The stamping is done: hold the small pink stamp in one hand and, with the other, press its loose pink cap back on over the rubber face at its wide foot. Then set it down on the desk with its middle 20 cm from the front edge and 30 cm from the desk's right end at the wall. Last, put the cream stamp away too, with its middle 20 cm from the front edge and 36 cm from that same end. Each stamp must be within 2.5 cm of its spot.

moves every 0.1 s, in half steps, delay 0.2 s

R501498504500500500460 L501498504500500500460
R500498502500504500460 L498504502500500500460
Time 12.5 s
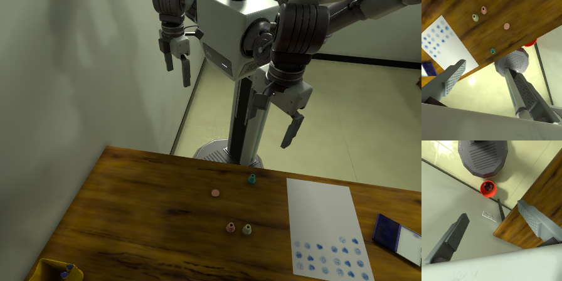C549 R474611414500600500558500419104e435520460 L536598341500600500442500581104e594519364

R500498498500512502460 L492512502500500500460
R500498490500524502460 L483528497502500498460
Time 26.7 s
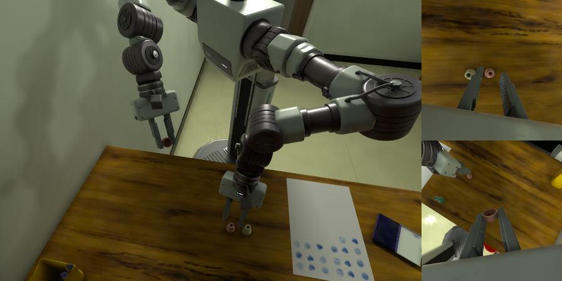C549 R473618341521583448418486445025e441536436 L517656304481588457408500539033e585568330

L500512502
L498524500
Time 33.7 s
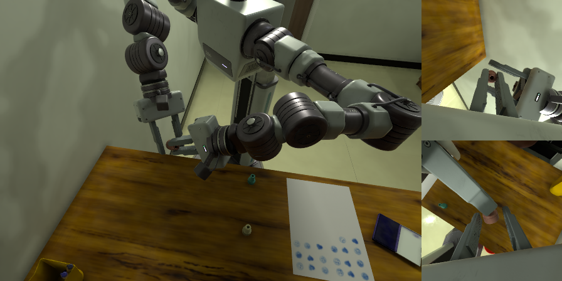C549 R478614335521583449418486444042e447536432 L475608335417549527464416540014e595581334

R487498525 L511494486496502501500
R487496525 L507506484492504500500
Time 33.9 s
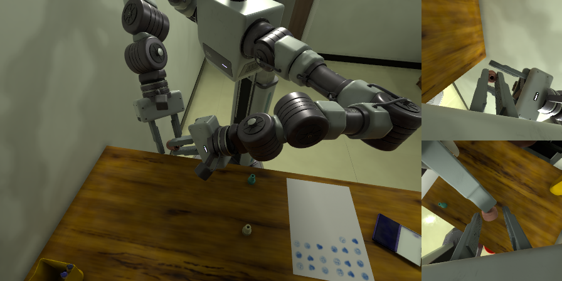C549 R477614336521583449418486444042e446535433 L476607333417549527464416540014e595581334

R491494518 L497528482483506495500
L486554482476508490500
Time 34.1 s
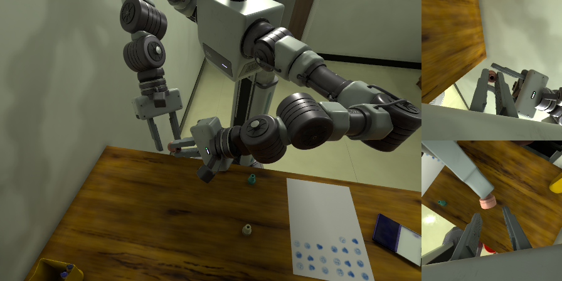C549 R475614338521583448418486444042e444535435 L477607332417549527464417542014e595581334

L481574485467512488500e460432485
L477584486460514485500e443434481
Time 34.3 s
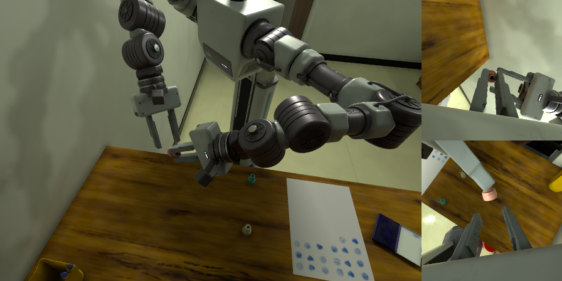C549 R475614339521583449418486444042e444534436 L476613329420554525463422550014e593575333

L477586488458514482500e427432480
L478580490457516480500
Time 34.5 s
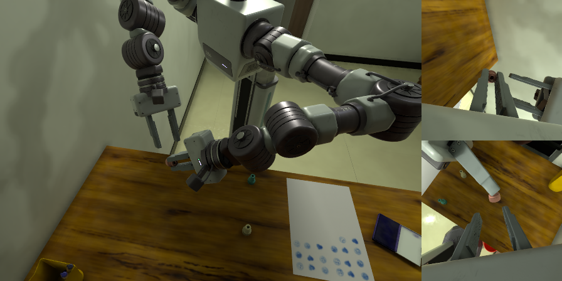C549 R475614339521583449418486444042e444534436 L474619328423559523463428559014e591571333

L480578492459516479500
L482574491459516477500
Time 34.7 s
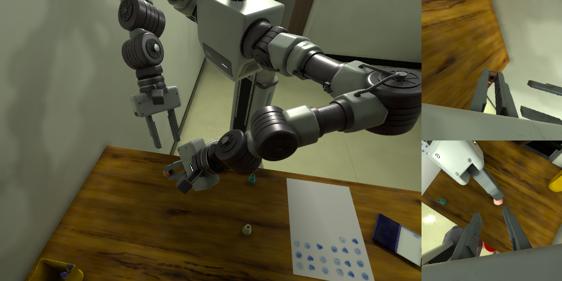C549 R475614339521583449418486444042e444534435 L471630326430569516462444573014e580561330

L484574491459518477500
L486572491459518477500
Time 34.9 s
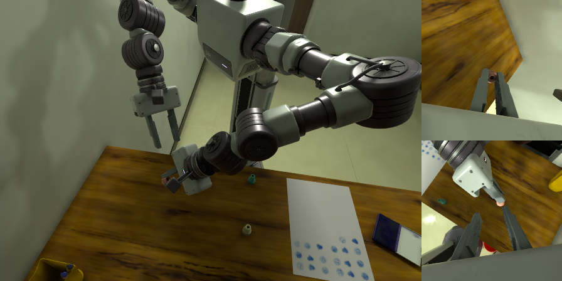C549 R475614339521583449418486444042e444534436 L469636325435575512462454580014e576558329

L486572491461518477500
L486570492461516479500
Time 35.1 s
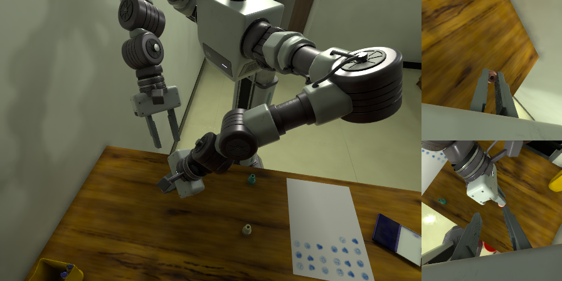C549 R475614339521583449418486444042e444534435 L467646324443582502466474590014e561553327

L489562494470514483500
L495552497479510488500
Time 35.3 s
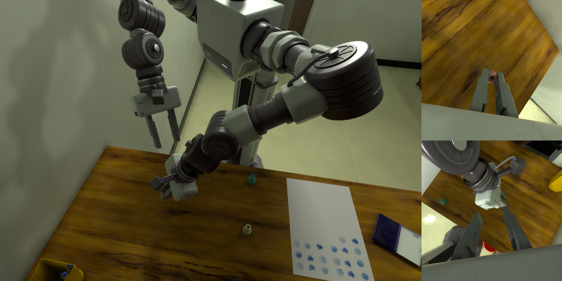C549 R475614339521583449418486444042e444534435 L465654322450586494470489595014e550551327

L500538498489504494500
L502526502
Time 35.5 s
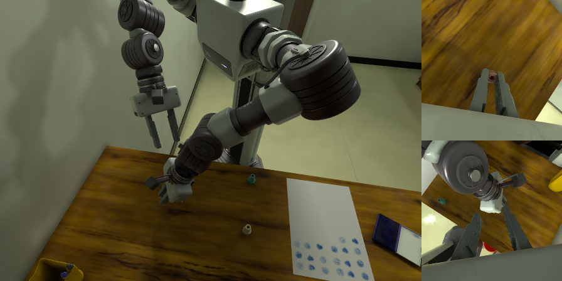C549 R474614339521583449418486444042e444534435 L464660322454588490473498596014e543552327

L500520502
L501516504
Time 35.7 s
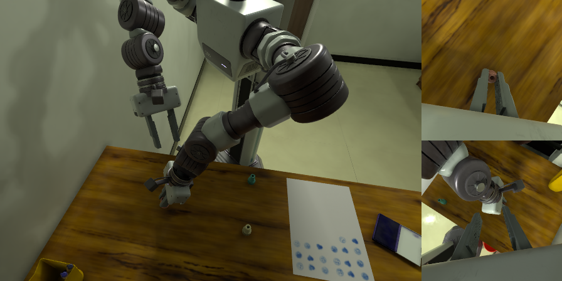C549 R475614339521583449418486444042e444534435 L465663322454588488474500596014e541554326

hold
L500502502
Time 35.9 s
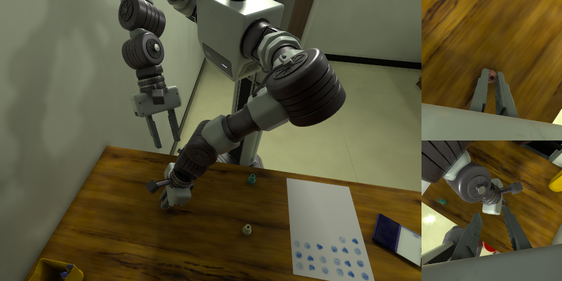C549 R475614339521583449418486444042e444534435 L465665322454588488474500596014e540555326

L500498502
hold
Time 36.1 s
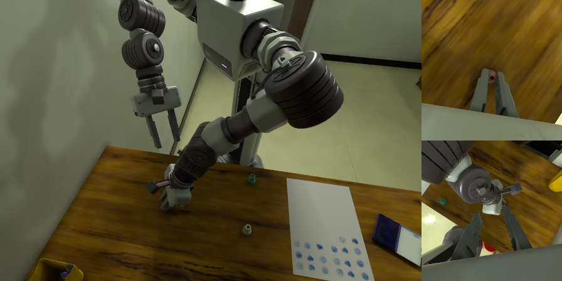C549 R475614339521583449418486444042e444534435 L464665322454588488474500596014e540556326

hold
L501498504500500500518
hold
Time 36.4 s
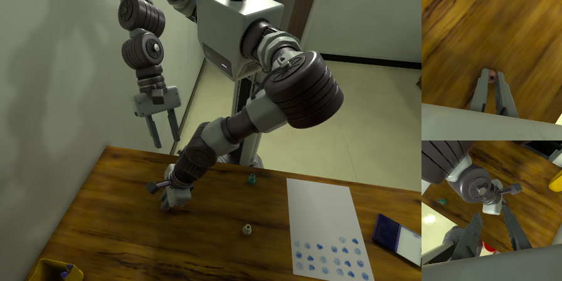C549 R475614339521583449418486444042e444534435 L464665322454588488474499596014e540556326

hold
L500498502
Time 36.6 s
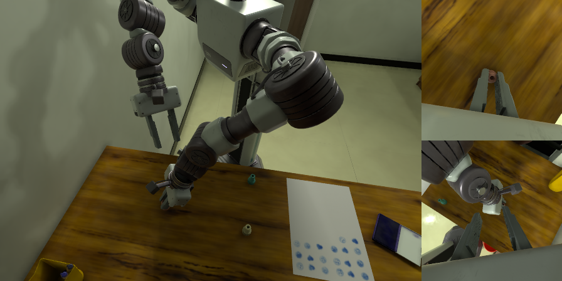C549 R475614339521583449418486444042e444534435 L465665322454588488474499596017e540556326

hold
hold
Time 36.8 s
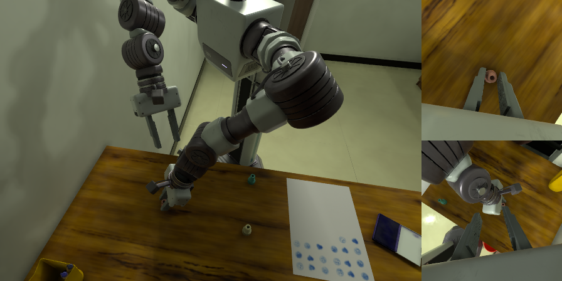C549 R475614339521583449418486444042e444534435 L464666322454588488474499596028e540556326

L500492502
L500484502
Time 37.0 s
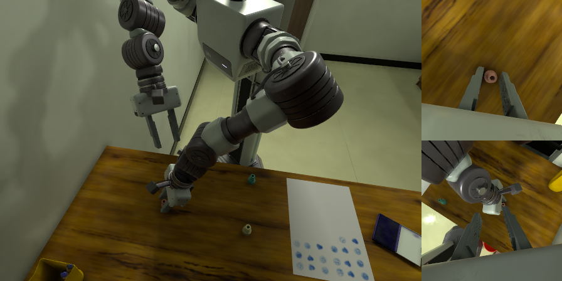C549 R475614339521583449418486444042e444534435 L464666322454588488474499596032e540556326

L501470504
L501456504
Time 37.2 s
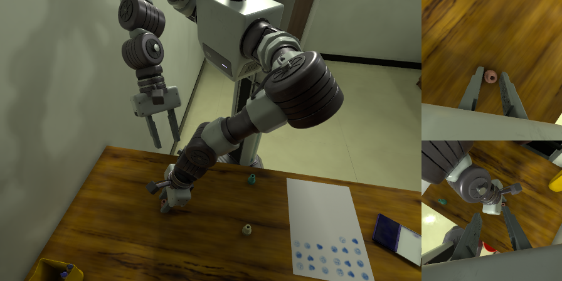C549 R475614339521583449418486444042e444534435 L464665322454588488474499596032e540555326

L506452501500498500500
L520462496500494498500
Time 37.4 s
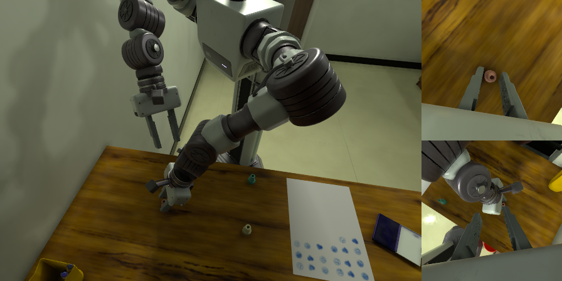C549 R475614339521583449418486444042e444534435 L464662322454588488474499596032e542552327

L539472490502486498500
L560478482502476500500
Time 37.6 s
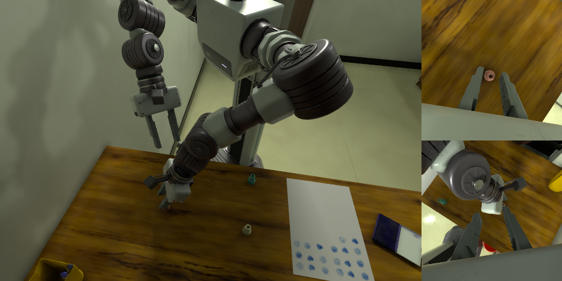C549 R475614339521583449418486444042e444534435 L465657321454588488473499596032e545550328

L583482476502466498500
L602486470504460497500
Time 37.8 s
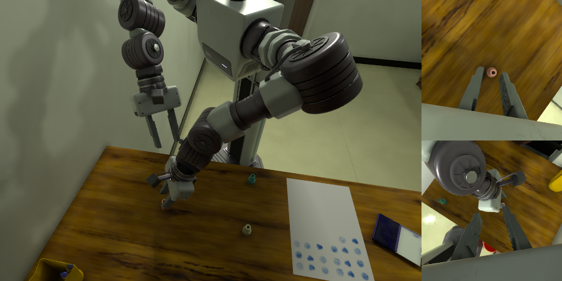C549 R475614339521583449418486444042e444534435 L470654320456589486467499594032e550549328

L610490468505456495500
L612494468505452495500
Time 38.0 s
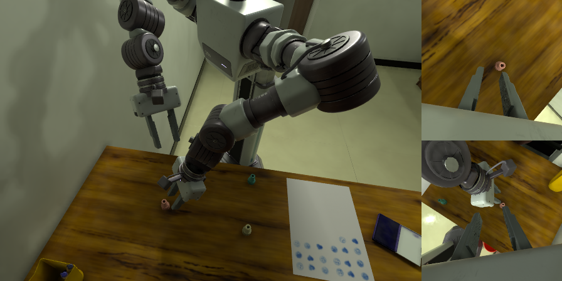C549 R475614339521583449418486444042e444534435 L479653317458589481455498589032e559548328

L612496468505450493500
L608498469505452493500
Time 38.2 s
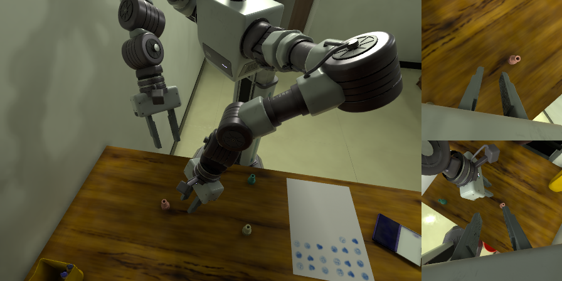C549 R475614339521583449418486444042e444534435 L491652313463590476441497581032e569549330

L608502469505452493500
L604504471504452491500
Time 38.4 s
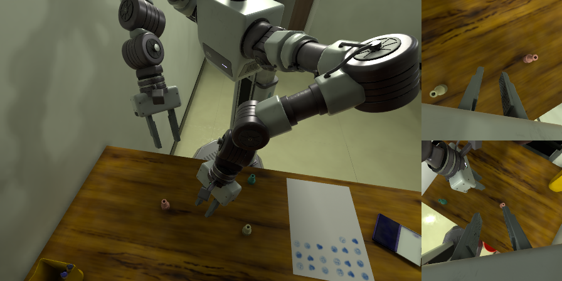C549 R475614339521583449418486444042e444534435 L502652310469591472428497570032e576551331

L595504475504456491500
L582506480503462493500e522500510
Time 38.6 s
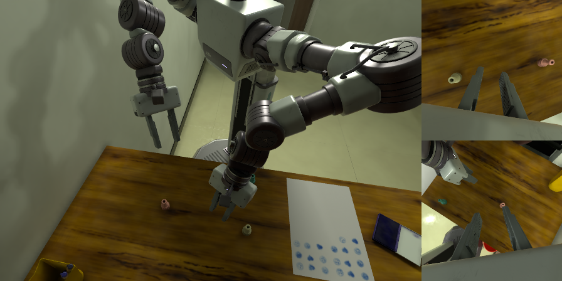C549 R475614339521583449418486444042e444534435 L512652307476592470418497557032e582553333

L560508486503472495500e516500507
L541506490501482496500e507502503
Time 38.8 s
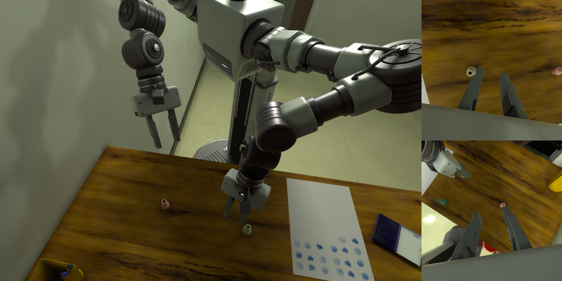C549 R475614339521583449418486444042e444534435 L520653305481593469412498547032e584553334

L522504496499490496500
hold
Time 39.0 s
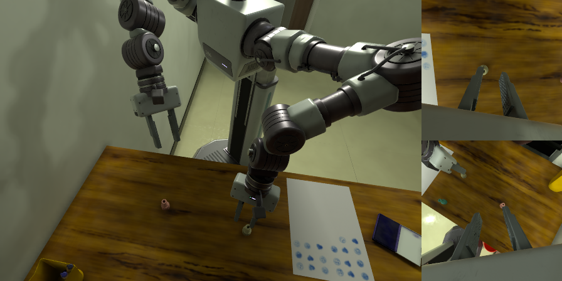C549 R475614339521583449418486444042e444534435 L526654303486594468407499537032e587553335

hold
L502498502500500500500
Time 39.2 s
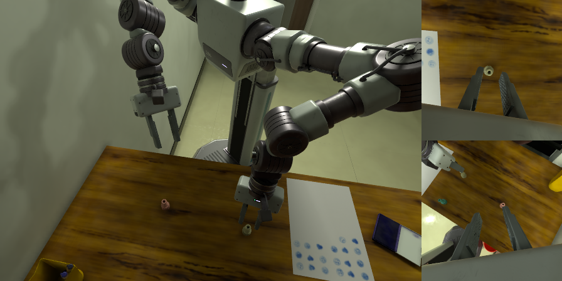C549 R475614339521583449418486444042e444534435 L529655302489594468406500533032e587553335

hold
hold
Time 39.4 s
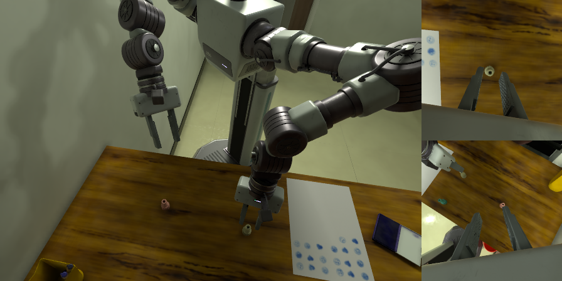C549 R475614339521583449418486444042e444534435 L529655302489594467406500533032e587553335

L501504504
L500514502
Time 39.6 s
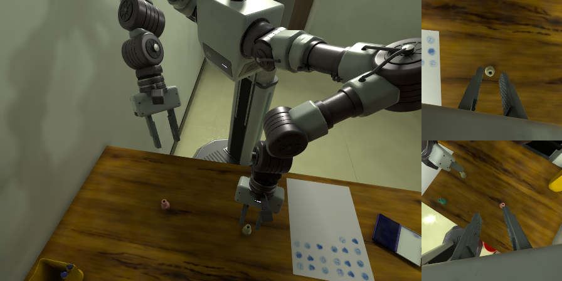C549 R475614339521583449418486444042e444534435 L529655302489594468406500533032e587554335

L500526500
L500534500
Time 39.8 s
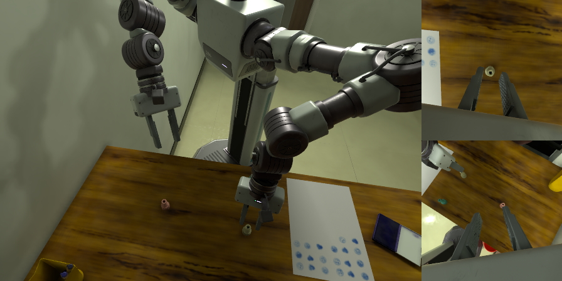C549 R475614339521583449418486444042e444534435 L529656302489594468406500533032e587555334

L500534500
L500528500
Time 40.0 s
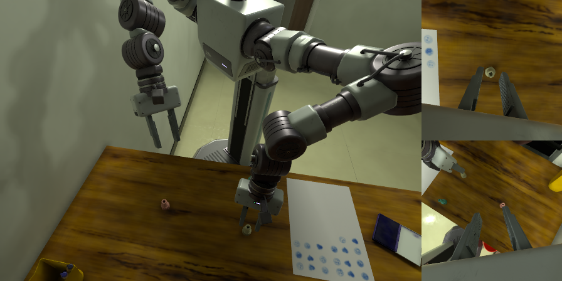C549 R475614339521583449418486444042e444534435 L529658302489594468406500533032e586556334

L500520502
L500514502
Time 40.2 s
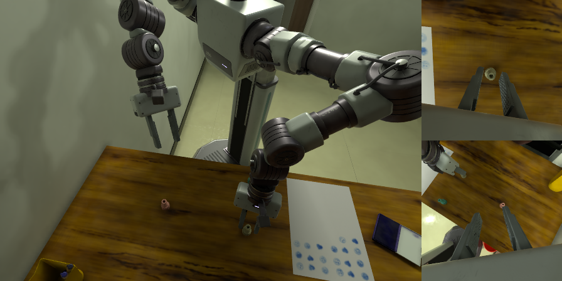C549 R475614339521583449418486444042e444534435 L529663301489594468406500533032e586560332

L500506502
hold
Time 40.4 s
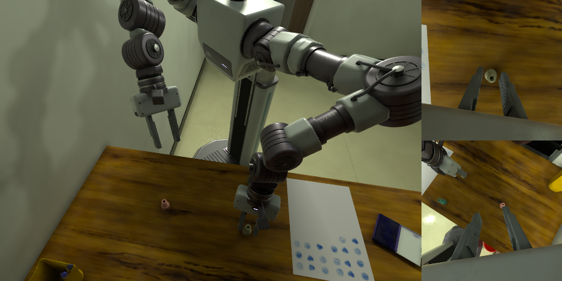C549 R475614339521583449418486444042e444534436 L529665301489594468406500533032e585561332

hold
L503498504500500500468
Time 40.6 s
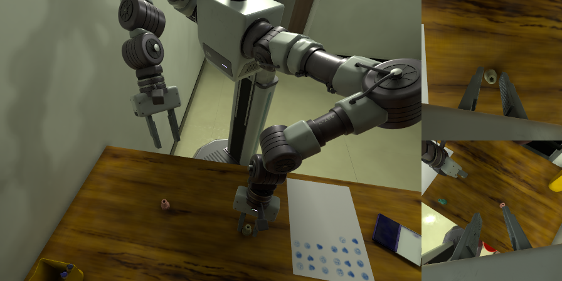C549 R475614339521583449418486444042e444534436 L529666301489594468406500533032e585561332

hold
hold
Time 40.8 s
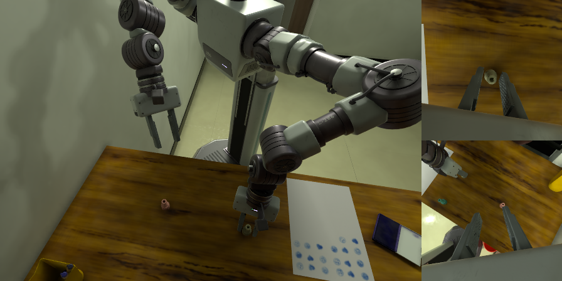C549 R475614339521583449418486444042e444534436 L529666301489594468406500533031e586561332

hold
hold
